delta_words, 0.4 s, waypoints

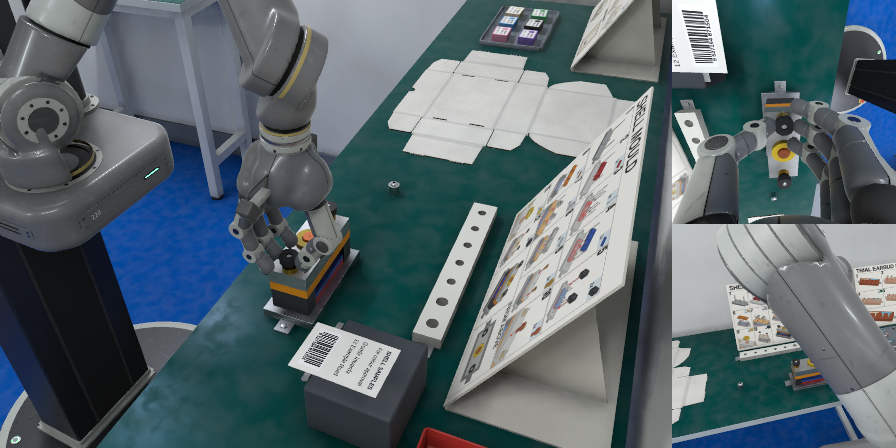R -88 553 654, -7 100 4, -88 -8 46, 22, tips 0 -23 175, 30 16 176, 0 23 178, -30 16 177. Camera 670, -3 61 79, 100 5 0

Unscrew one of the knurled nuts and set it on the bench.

R left 1 away 1 ccw 55 close 15t500507498i500500500m500492498r500500500
